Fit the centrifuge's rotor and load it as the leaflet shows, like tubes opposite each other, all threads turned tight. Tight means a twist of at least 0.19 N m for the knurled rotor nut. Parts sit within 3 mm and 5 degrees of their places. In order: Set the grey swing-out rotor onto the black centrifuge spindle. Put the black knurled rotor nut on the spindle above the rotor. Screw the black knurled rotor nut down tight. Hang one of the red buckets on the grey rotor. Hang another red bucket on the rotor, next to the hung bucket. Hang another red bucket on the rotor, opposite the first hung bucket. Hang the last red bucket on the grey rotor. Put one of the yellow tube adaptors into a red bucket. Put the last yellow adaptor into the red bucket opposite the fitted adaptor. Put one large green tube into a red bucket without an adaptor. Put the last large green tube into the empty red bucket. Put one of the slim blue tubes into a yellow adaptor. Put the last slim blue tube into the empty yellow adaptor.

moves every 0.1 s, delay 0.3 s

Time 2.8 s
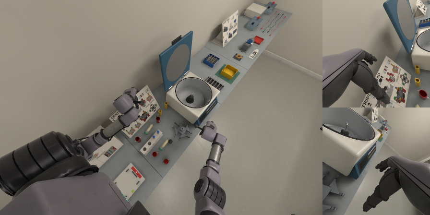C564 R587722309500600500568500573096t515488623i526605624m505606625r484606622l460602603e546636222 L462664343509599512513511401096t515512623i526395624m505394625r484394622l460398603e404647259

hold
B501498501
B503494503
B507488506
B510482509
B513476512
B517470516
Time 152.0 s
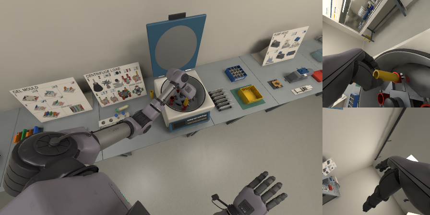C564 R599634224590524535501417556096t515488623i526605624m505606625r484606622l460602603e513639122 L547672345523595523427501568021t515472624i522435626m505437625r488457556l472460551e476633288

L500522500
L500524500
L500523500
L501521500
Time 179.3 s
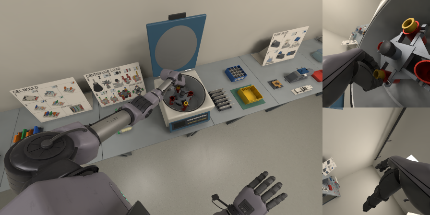C564 R599634224590524535501417556096t515488623i526605624m505606625r484606622l460602603e513639122 L536691383498595531400499497021t515473624i522435626m505437625r488457556l472460551e478620302

Li500499500m500499500
Lt500500499i500499500m500499500
Lt500503500i500496500m500496500
Lt500504500i501493500m500493500r500502504l500501503
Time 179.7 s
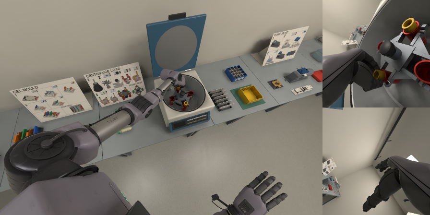C564 R599634224590524535501417556096t515488623i526605624m505606625r484606622l460602603e513639122 L536691383498595531400499497025t515475624i522434626m505436625r488457556l472460551e478620302

Lm500495499r500501505l500501504
Lt500501500i500498500m500497500r500501505l500501505
Lt500499500r500501505l500501505
Lr500501505l500501504
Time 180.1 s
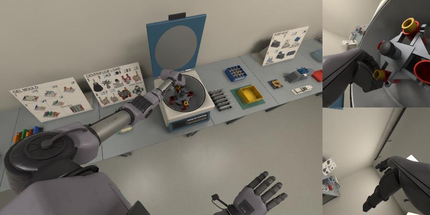C564 R599634224590524535501417556096t515488623i526605624m505606625r484606622l460602603e513639122 L536691383498595531400499497031t515477624i522430626m505432625r488458557l472460551e478620302

Li500501500r500501504l500501503
hold
hold
L500489500t500501500i500499500m500499500
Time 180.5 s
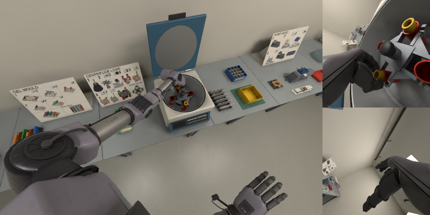C564 R599634224590524535501417556096t515488623i526605624m505606625r484606622l460602603e513639122 L536691383498595531400499497034t515478624i523428626m505429625r489460565l473462558e478620302

L500477501501501500500t500502500i500498500m500498500
L498468501506504502500t500505500i500495500m500495500
L496465501511506505500t500506500i501494500m500494500
L492472503514507508500
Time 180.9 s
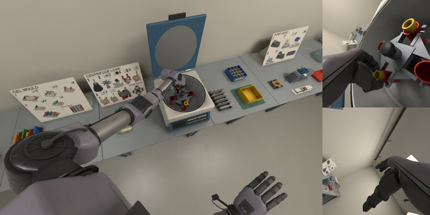C564 R599634224590524535501417556096t515488623i526605624m505606625r484606622l460602603e513639122 L536688383498595531400499497034t515478624i523428626m505428625r489460566l473462559e476622301

L487481506515506510500
L482487507515504511500
L479490506515503511500
L477490505515502511500
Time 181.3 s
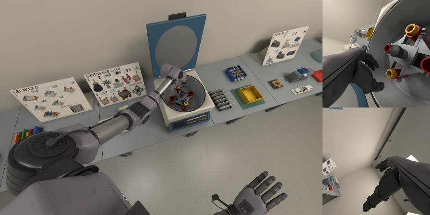C564 R599634224590524535501417556096t515488623i526605624m505606625r484606622l460602603e513639122 L534676384495590544400493504046t515483624i523423626m505423625r489460566l473462559e474628297

L476490505515502512500
L475492502515502513500
L474494500514502513500
L473495497514501513500
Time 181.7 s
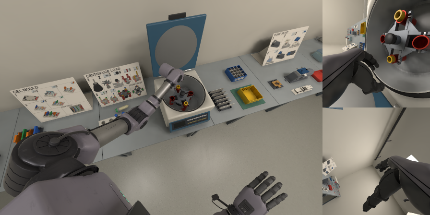C564 R599634224590524535501417556096t515488623i526605624m505606625r484606622l460602603e513639122 L525670388485576563403476505047t515484624i523422626m505422625r489460566l473462559e470633292

L472496495514501514500
L472496493513502514500
L472495492513502514500
L470495492513502515500
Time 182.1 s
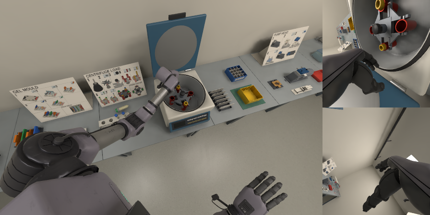C564 R599634225590524535501417556096t515488623i526605624m505606625r484606622l460602603e513639122 L512666388472554580411455500047t515484624i523422626m505422625r489460566l473462559e464641283

L471497492511501515500
L469498493510501516500
L469499494510501517500
L469501494509502517500
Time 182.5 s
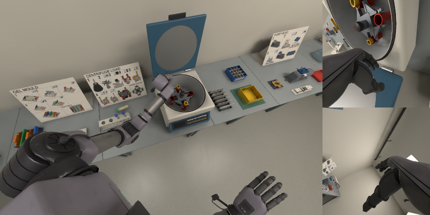C564 R599634224590524535501417556096t515488623i526605624m505606625r484606622l460602603e513639122 L499663385466532589422438492047t515484624i523422626m505422625r489460566l473462559e457646275

L470502495508502517500
L470502496507502517500
L471503497507502518500
L472504498507503518500
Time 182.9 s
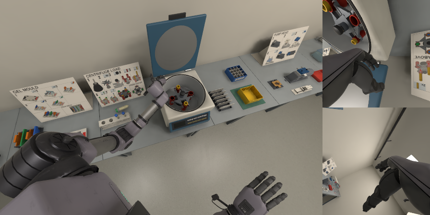C564 R599634224590524535501417556096t515488623i526605624m505606625r484606622l460602603e513639122 L486662383463511592439422485047t515484624i523422626m505422625r489460566l473462559e448650270

L473505498506503518500
L473506498505503518500
L474506498504504518500
L474506498504504518500
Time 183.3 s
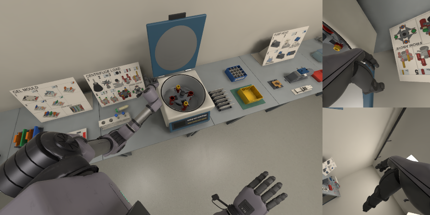C564 R599634224590524535501417556096t515488623i526605624m505606625r484606622l460602603e513639122 L475663382466494594457412479047t515484624i523422626m505422625r489460566l473462559e440651267

L475507498504504518500
L477507498504505518500
L479506498503505518500
L479506498503506518500
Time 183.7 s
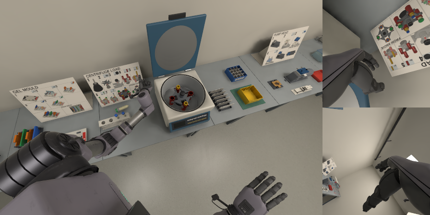C564 R599634224590524535501417556096t515488623i526605624m505606625r484606622l460602603e513639122 L464664381475479595481405474047t515484624i523422626m505422625r489460566l473462559e430651265

L480506497502506518500
L482506496502506517500
L484506496502506516500
L490504498501504510500
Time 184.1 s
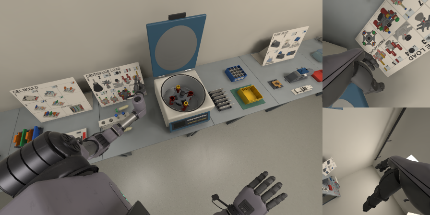C564 R599634224590524535500417556096t515488623i526605624m505606625r484606622l460602603e513639122 L455667380490470595505405470047t515484624i523422626m505422625r489460566l473462559e420649264

L496501499
hold
hold
L493503498501503508500
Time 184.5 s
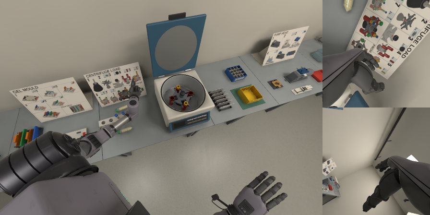C564 R599634224590524535501417556096t515488623i526605624m505606625r484606622l460602603e513639122 L449669379504467594523409467047t515484624i523422626m505422625r489460566l473462559e412647263

L487506496501506515500
L484508495501507517500
L485508494501507518500
L486509494501508518500
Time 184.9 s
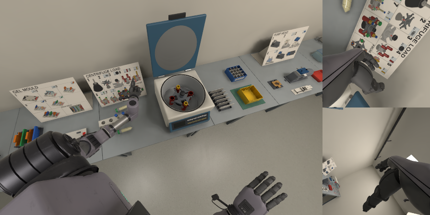C564 R599634224590524535500417556096t515488623i526605624m505606625r484606622l460602603e513639122 L448670378510467594529411465047t515484624i523422626m505422625r489460566l473462559e408646262

L487509493500508517500
L487509493500508517500
L487510493500508517500
L487511493499508517500
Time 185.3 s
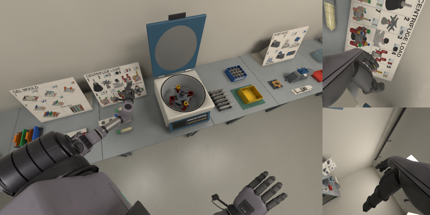C564 R599634224590524535501417556096t515488623i526605624m505606625r484606622l460602603e513639122 L442674375528471591547421460047t515484624i523422626m505422625r489460566l473462559e399642261

L487511492499508516500
L487511491499508517500
L486512491499509517500
L486513490498509517500
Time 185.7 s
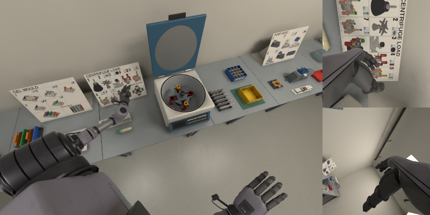C564 R599634224590524535501417556096t515488623i526605624m505606625r484606622l460602603e513639122 L438678372543479588559433455047t515484624i523422626m505422625r489460566l473462559e394639261

L486513490498509517500
L486513490498509516500
L485513490498509516500
L484514489497509517500
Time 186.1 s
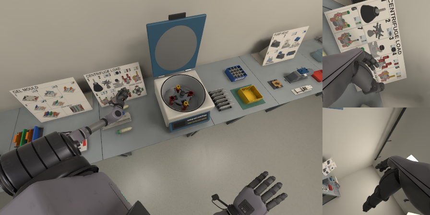C564 R599634224590524535501417556096t515488623i526605624m505606625r484606622l460602603e513639122 L432684368559496581568450447047t515484624i523422626m505422625r489460566l473462559e385632261

L484514488497510517500
L483514487497510516500
L482514488497509516500
L481513488497509516500
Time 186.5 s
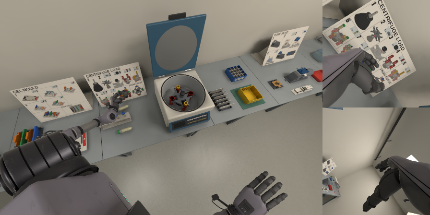C564 R599634224590524535501417556096t515488623i526605624m505606625r484606622l460602603e513639122 L427690363567512573571463440047t515484624i523422626m505422625r489460566l473462559e381628261

L481513487496509516500
L479513486496510516500
L478513486496510516500
L478513487496509516500
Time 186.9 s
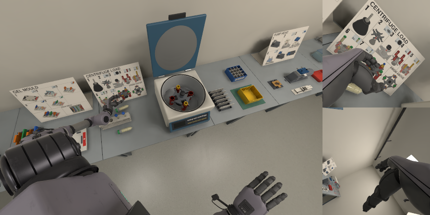C564 R599634224590524535500417556096t515488623i526605624m505606625r484606622l460602603e513639122 L419697357572531562569478431047t515484624i523422626m505422625r489460566l473462559e375622262

L478512487496509516500
L475512485495510515500
L474511486495510515500
L474510486495509515500
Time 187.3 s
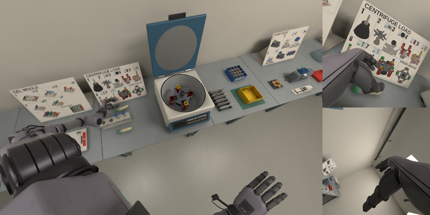C564 R599634224590524535501417556096t515488623i526605624m505606625r484606622l460602603e513639122 L410703351570552550563490423047t515484624i523422626m505422625r489460566l473462559e371616264

L477508487496508514500
L481507490497507511500
L486505494497505508500
L493502497
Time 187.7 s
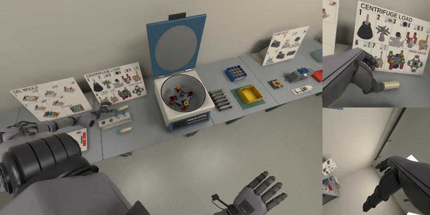C564 R599634224590524535500417556096t515488623i526605624m505606625r484606622l460602603e513639122 L397709343560572535552498414047t515484624i523422626m505422625r489460566l473462559e367608266

hold
hold
hold
L500500500500501500500
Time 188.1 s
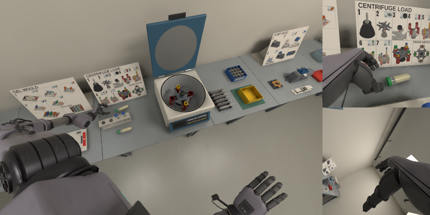C564 R599634224590524535501417556096t515488623i526605624m505606625r484606622l460602603e513639122 L392711341555578529546500411047t515484624i523422626m505422625r489460566l473462559e366606267

hold
hold
hold
L505506502
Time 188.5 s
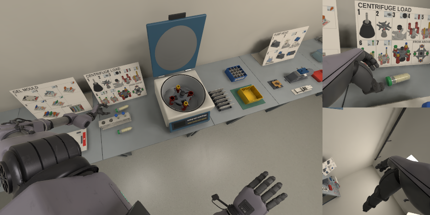C564 R599634224590524535501417556096t515488623i526605624m505606625r484606622l460602603e513639122 L392711341555578528546500411047t515484624i523422626m505422625r489460566l473462559e366606268

L510513504
L514519506
L515522507
L515523508
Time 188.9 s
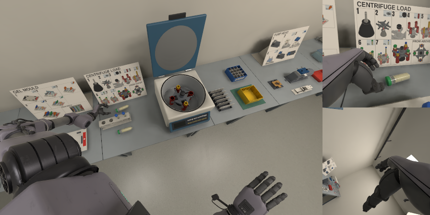C564 R599634224590524535501417556096t515488623i526605624m505606625r484606622l460602603e513639122 L394713341555578528546500411047t515484624i523422626m505422625r489460566l473462559e367608267

L515522508500501501500t500498500i500502500m500502500
L513518507t500496500
L510514505t501491499i500505499m500504499r500500498l500500499
L505508503t500499500i500502500m500501500r500500501l500500501
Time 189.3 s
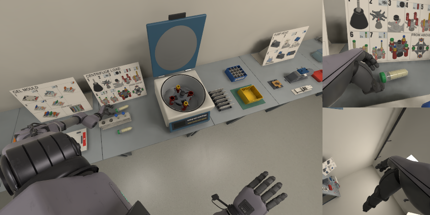C564 R599634224591524535501417556096t515488623i526605624m505606625r484606622l460602603e513639122 L401723345556578528545500411046t515484624i523422626m505422625r489460566l473462559e375620267

Lr500500501l500500501
Li500499500r500500501
Lt500499500i500502500m500502500
Lt500496500i499506500m500505500
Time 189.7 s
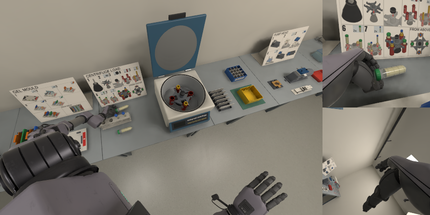C564 R599634224591524535501417556096t515488623i526605624m505606625r484606622l460602603e513639122 L404727346555579528545500411040t515480624i523425626m505425625r489460566l473462560e379624268

Lm500505500
Lt500496500i499506500m500505500
Lt500496500i499506500m500505500
Lt500501500i500501500m500505500
Lm500502500
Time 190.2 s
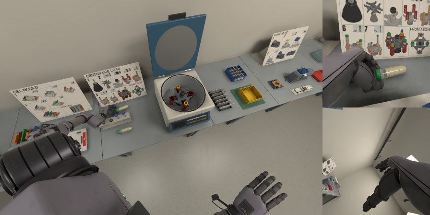C564 R599634224590524535501417556096t515488623i526605624m505606625r484606622l460602603e513639122 L404727346555579528545500411032t515477624i522430626m505429625r489460566l473462560e379624268

Lt501492499i500505499m500502499r500500499l500500499
Lt501483497i499509498m500505498r500500497l500500497
hold
Li499510498m500507498r500500497l500500497
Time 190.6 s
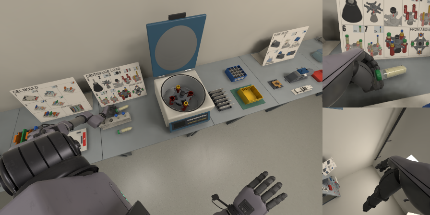C564 R599634224590524535501417556096t515488623i526605624m505606625r484606622l460602603e513639122 L404727346555579528545500411031t515479624i522432626m505433626r489460566l473462560e379624268

Lr500500497l500500498
Ll500500498
Lt501485496r500500497l500500498
hold
L500498500m500506498r500499497l500499498
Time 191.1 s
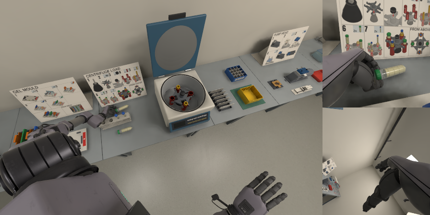C564 R599634224590524535501417556096t515488623i526605624m505606625r484606622l460602603e513639122 L404727346555579528545500411027t515476625i522434626m505434625r489460561l473462555e379624268

L500489501500500499500
L503479503501499498500
L514473512503497493500r500499498l500499498
L526471521505494488500t502484496i499509497
L533473526506493485500t502482495i499510496m500507497r500499499
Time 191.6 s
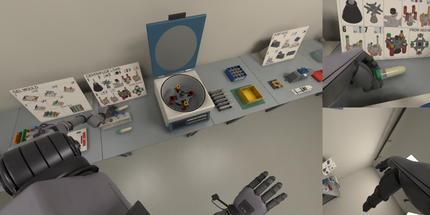C564 R599634224590524535500417556096t515488623i526605624m505606625r484606622l460602603e513639122 L404724347556578528545500411027t515476624i522434626m505433625r488459558l473461553e376621268

L534475527507492484500t502480495i499511497m500508497r500499499l500499499
L535474526508493484500t502479494i499511497m500509497
L536473525508494485500
L537472524509494485500
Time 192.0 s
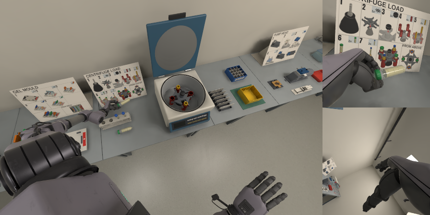C564 R599634224591524535501417556096t515488623i526605624m505606625r484606622l460602603e513639122 L415712356565565538552497415027t515476624i522434625m505434625r488458556l472460551e377622269

L537471522510494484500
L536470519510494485500
L537469518510494485500
L536469515510494485500
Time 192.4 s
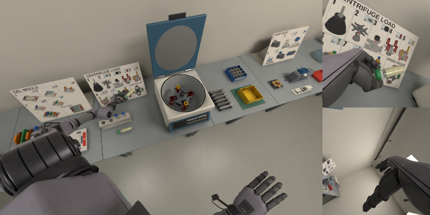C564 R599634224591524535501417556096t515488623i526605624m505606625r484606622l460602603e513639122 L431699367574544552559495420026t515475624i522434626m505434625r488457555l472460551e383628270

L536468513511494485500
L536468510511494486500
L535468508511494486500
L536467505512494486500
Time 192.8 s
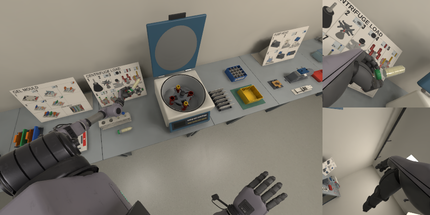C564 R599634224591524535501417556096t515488623i526605624m505606625r484606622l460602603e513639123 L446685375575519563565492424026t515475624i522434626m505434625r488457555l472460551e392635270

L536467502512494487500
L537466501511494487500
L537464500511494486500
L537461501511495486500
